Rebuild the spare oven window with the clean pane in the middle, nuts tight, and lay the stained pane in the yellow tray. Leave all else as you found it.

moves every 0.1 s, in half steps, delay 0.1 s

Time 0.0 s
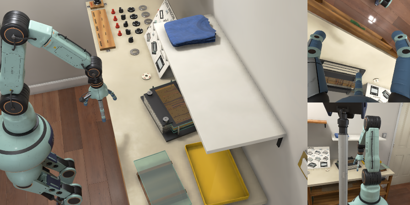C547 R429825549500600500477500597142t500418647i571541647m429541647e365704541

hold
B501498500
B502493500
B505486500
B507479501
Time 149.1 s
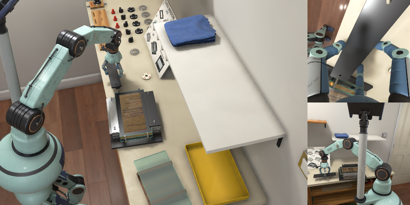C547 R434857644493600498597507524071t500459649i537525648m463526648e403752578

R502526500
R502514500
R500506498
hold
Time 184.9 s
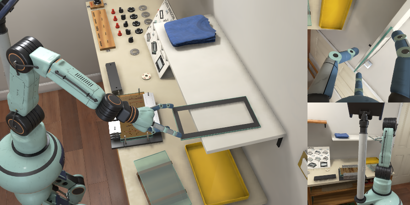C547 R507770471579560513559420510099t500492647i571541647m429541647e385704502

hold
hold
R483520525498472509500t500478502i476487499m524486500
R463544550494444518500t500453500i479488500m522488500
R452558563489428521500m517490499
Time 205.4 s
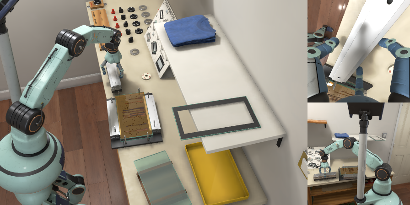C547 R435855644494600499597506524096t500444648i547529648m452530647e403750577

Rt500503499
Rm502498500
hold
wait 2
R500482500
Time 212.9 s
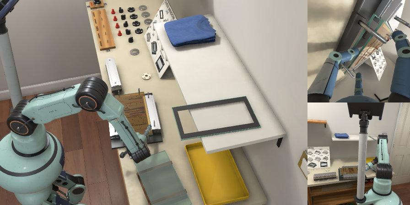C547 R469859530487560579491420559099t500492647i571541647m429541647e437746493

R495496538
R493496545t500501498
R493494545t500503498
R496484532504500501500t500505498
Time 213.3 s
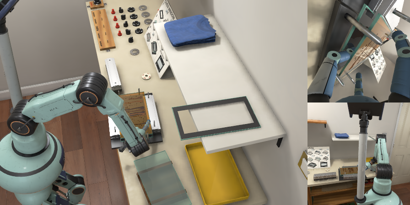C547 R468859539487560579490420559100t500490646i571541647m429541647e437744498

R496474517511500501500t500506498
R498470507519500503500t500507499
R499470502526500504500t500506500
R500474502530500505500t500504500
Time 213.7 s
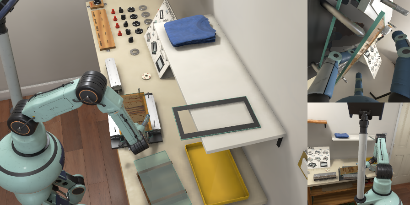C547 R467853542486552585492414551098t500494646i571541647m429541647e436743499

R500480502528500505500t500502500
R500490502517500502500t500499499
Rt500497498
Rt500495497
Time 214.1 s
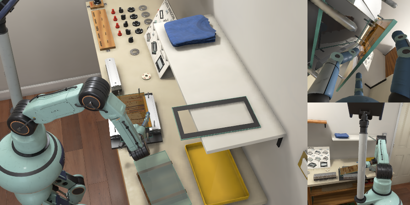C547 R467849543485537592494407537099t500492648i571541647m429541647e439748496

Rt500498496
Rt500496497i499499499m501499499
Rt500496500i488493504m512493504
Rt500496501i483490505m517490505
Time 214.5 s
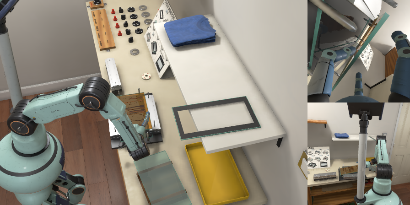C547 R467850543485537592494407537103t500483646i570540647m430540647e439748496

Rt500505501i483490504m517490504
Rt500509502i483490503m517490503
Rt500507502i483490501m517490501
Rt500510500i483490500m517490500
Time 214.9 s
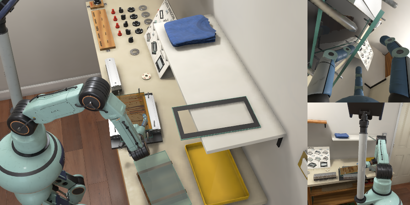C547 R467850543485537592494407537071t500483650i549528652m451528652e439748496

Rt500517495i483490499m517490499
Rt500520491i485491498m515491498
Rt500513492i486492499m514492499
Rt500499496i488493498m512493498
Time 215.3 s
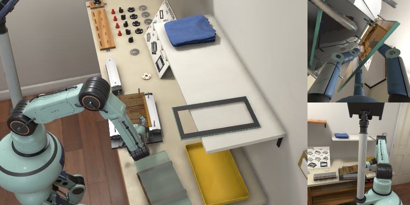C547 R467850543485537592494407537030t500497646i529517651m471517651e439748496

Rt500491499i488493498m512493498
Rt500491499i487492497m512493497
Rt500490501i489493496m511494496
Rt500500501i491494497m510494497
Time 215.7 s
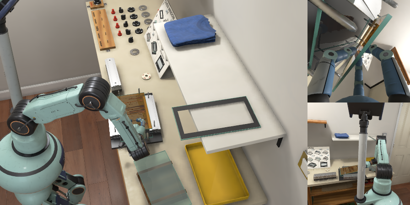C547 R467850543485537592494407537018t500485646i515509648m485509648e439748496

Rt500510500i495497499m506497499
Rt500509502
Rt500509501
Rt500513498
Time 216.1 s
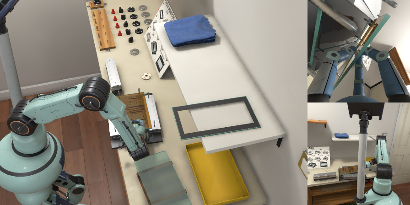C547 R467850543485537592494407537006t500487649i509505647m492505647e439748496

Rt500515494
Rt500513492m499499500
Rt500503496i501497499
Rt500496498i501495498m498495499
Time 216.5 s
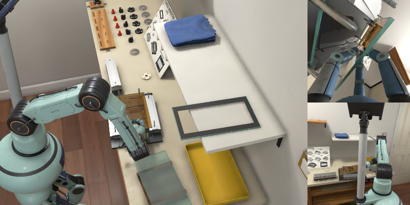C547 R467849543485537592494407537004t500491648i508507647m492507647e439748496

Rt500494498i502493498m498493499
Rt500496497i502494498m498494499
Rt500504495i500500501m501500500
Rt500513494i499504501m501503500
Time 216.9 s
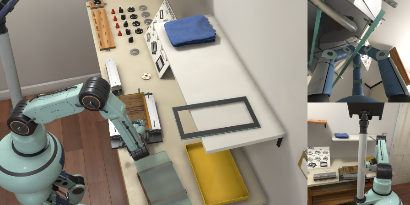C547 R467850543485537592494407537010t500481647i510500645m490500646e439748496

R500494500507500502500t500516495m502504500
R498488500517500504500t500511500i499503501m501503501
R499486502521500503500t500508501i499502501m501503501
R499486502521500503500t500509501
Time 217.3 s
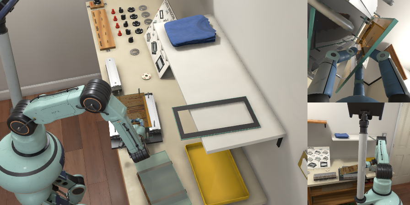C547 R467848543485530594496404529006t500489647i509507647m491506647e440750495

R499486502524500504500t500509499i498498500m502498499
R499486504524500504500t500507497i497495498m502495498
R499486504523500502500t500503496i497491497m502491497
R499488504523500502500
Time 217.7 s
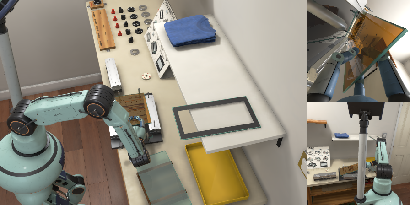C547 R467844544484513598498401513005t500492649i509508648m491508648e442756493

R500488506522500505500
R500486506519500503500
R499480502515500502500t500503498i500500499m500501500
R499470496t500507495i501501499
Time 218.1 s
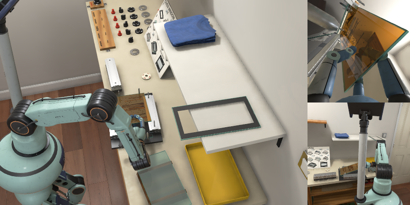C547 R467841545484499599501400499005t500485649i507504646m492504646e444761493

R500460492t500513492i503502500m499502501
R501454487t500520489
R502448485t500525487i504499501m498498500
R502442483t500524487i503496501m498494499
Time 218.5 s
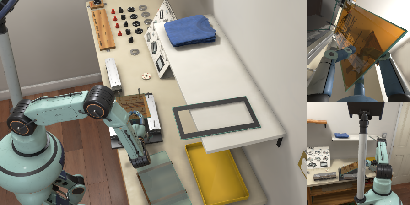C547 R467832543484498599501400498010t500484648i509508646m492508647e442756492

R502438483
R502432485
R501424489
R499420496
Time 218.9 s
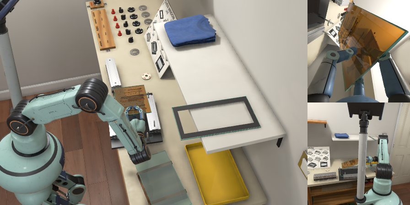C547 R468819539484498599501400498008t500488647i510508647m491506647e437746492

R498442500
R500470500
hold
hold
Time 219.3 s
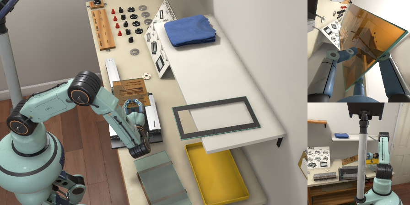C547 R468808539484498599501400498007t500489646i510508647m491506647e431738493

hold
hold
hold
B500499500
B500497500
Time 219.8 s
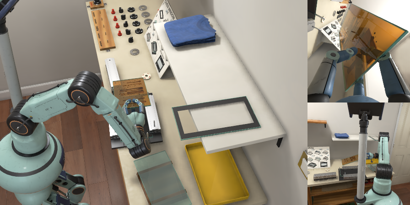C547 R468808539484498599501400498007t500489646i510508647m491506647e431738493

B500494500
B500492500
B500490500
R500498500504500501500 B500489500
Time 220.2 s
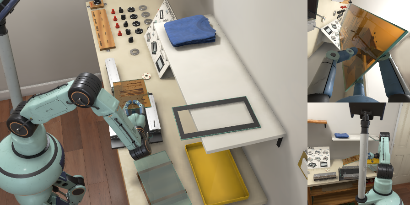C547 R468809536484498599501400498007t500489646i510508647m491506647e432738491

B501487500
B501485500
R500498498504500499500 B501483500
R500498498 B500481500
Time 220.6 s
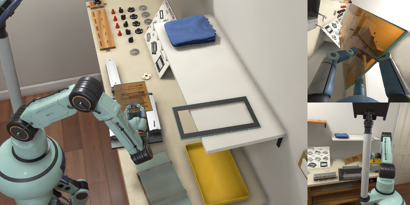C547 R470808531484497599501400497007t500489646i510508647m491506647e434738485

R498498500504500501500 B500479500
B500477499
B501476499
B501474500
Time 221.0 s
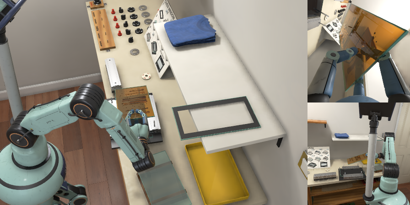C547 R472808522484497599501400497007t500489646i510508647m491506647e436738476

B501473500
B501471500
R500498498 B501470500
B501469500
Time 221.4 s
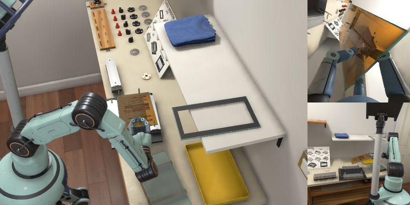C547 R476808510484497599501400497007t500489646i510508647m491506647e439738465

B501468500
B501466500
B500465500
B500464499
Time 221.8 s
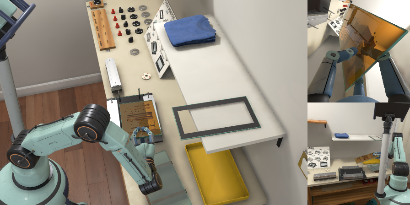C547 R480808496484497599501400497007t500489646i510508647m491506647e443738451

B501464499
B502462500
B501461500
B501461500
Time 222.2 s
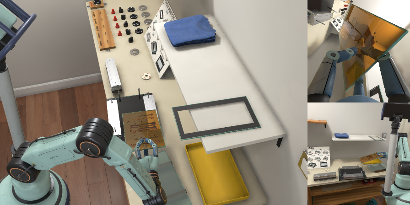C547 R484808480484497599501400497007t500489646i510508647m491506647e447738435

B501460500
B501460500
B501460499
B501460499
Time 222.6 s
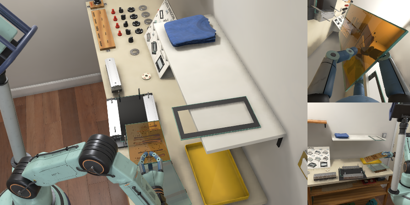C547 R488808463485497599501400497007t500489646i510508647m491506647e451738419

B501459500
B501459500
B501459500
B501460500
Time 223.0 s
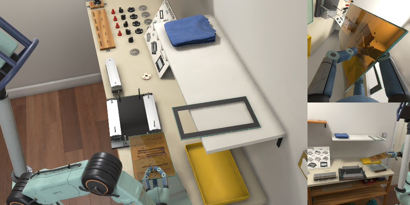C547 R493808446485497599501400497007t500489646i510508647m491506647e456738402

B501460500
B501460499
B501461499
B501462500
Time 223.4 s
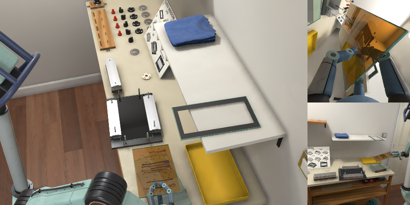C547 R497808429485497599501400497007t500489646i510508647m491506647e461738384

B501462500
B501463500
B501464500
B501465500
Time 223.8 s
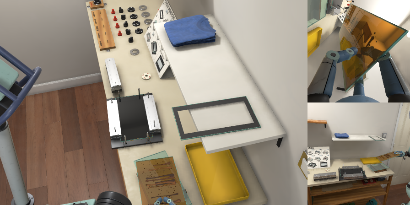C547 R502808413485497599501400497007t500489646i510508647m491506647e465738368

B501466499
B501467499
B501468500
B501470500
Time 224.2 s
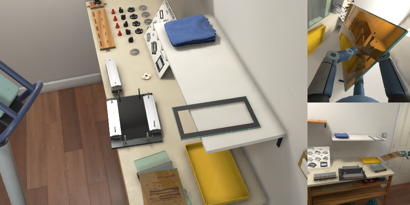C547 R506808398485497599501400497007t500489646i510508647m491506647e469738354

B501471500
B501472500
B501474500
B500476500
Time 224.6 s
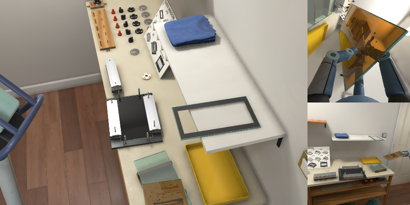C547 R509808386485497599501400497007t500489646i510508647m491506647e472738341

B500478500
B501479500
B501480500
B500482500
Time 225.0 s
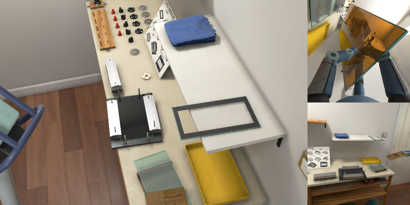C547 R511808377485497599501400497007t500489646i510508647m491506647e475738331

B500484499
B500486499
B501488500
B501490500
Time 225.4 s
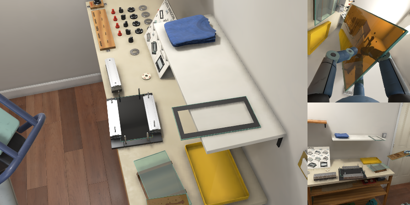C547 R513808370485497599501400497007t500489646i510508647m491506647e476738324

B500492500
B500494500
B500496500
hold
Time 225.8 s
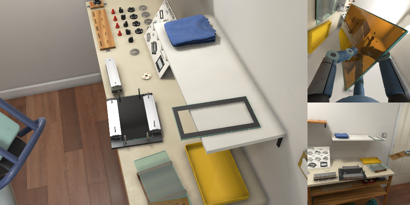C547 R514808367485497599501400497007t500489646i510508647m491506647e477738321

B503498500
B511493500
B522487500
B533481500
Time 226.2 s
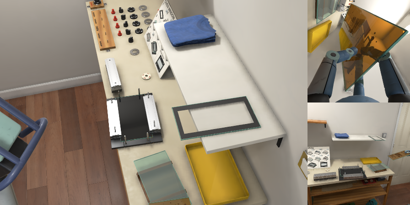C547 R516808366485497599500400497007t500489646i510508647m491506647e479738320

B542476500
B548472500
B552470501
B555468501
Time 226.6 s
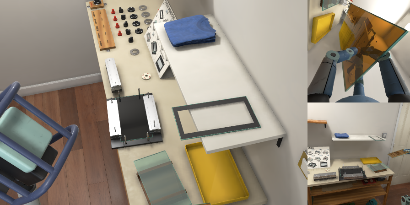C547 R538808359485497599501400497007t500489646i510508647m491506647e498738314

B555468500
B551470500
B547473500
B540477500
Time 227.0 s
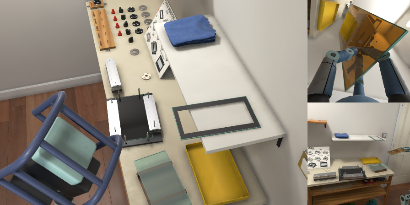C547 R564808351485497599501400497007t500489646i510508647m491506647e525738306

B530483500
B520488500
B510494500
hold
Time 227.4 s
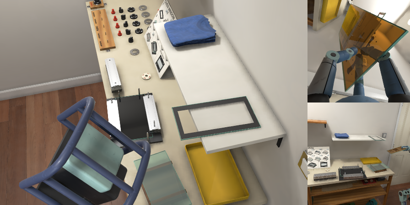C547 R578809347485497599501400497007t500489646i510508647m491506647e540738301

hold
hold
hold
hold
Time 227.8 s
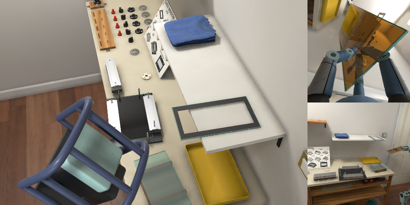C547 R577808348485497599501400497007t500489646i510508647m491506647e541738301

hold
hold
R496502532
R494506566500498500500
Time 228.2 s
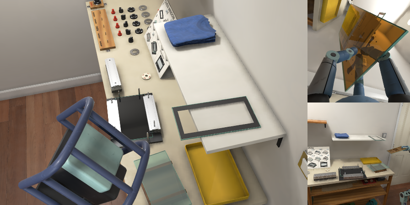C547 R577808348485497599501400497007t500489646i510508647m491506647e541738301

R491510587
R491512593500498500500
R490512598498498500500
R490512599498498499500
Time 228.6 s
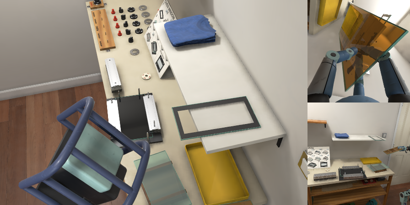C547 R576811367483499599501400499007t500489646i510507647m491506647e542737311

R491512601
R489512602498500500500
R489512602498498500500
R490510600498498500500
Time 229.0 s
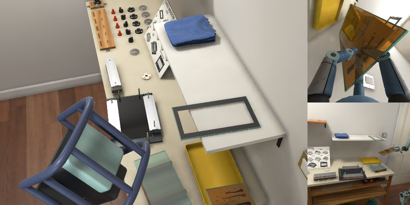C547 R573814389482503598500400503007t500489646i510507647m491506647e542737323

R491512601498498499500
R490512600
R490510600500500500500
R491510601498500500500
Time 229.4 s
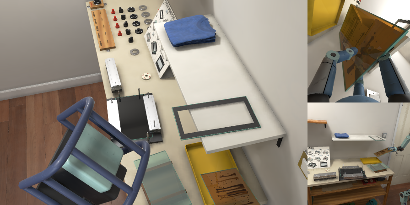C547 R571817412480506598499400506007t500489646i510507647m491506647e541739336

R491512601498498499500
R491512601
R491510601500500500500
R490510600498500500500
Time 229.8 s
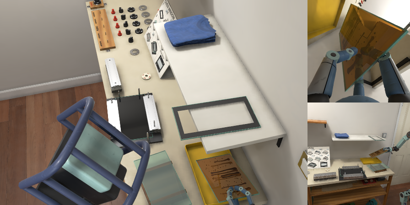C547 R569820434478509597498400509007t500489646i510507647m491506647e539743348

R492512597498498499500
R491514593
R493514576500500500500
R496514559
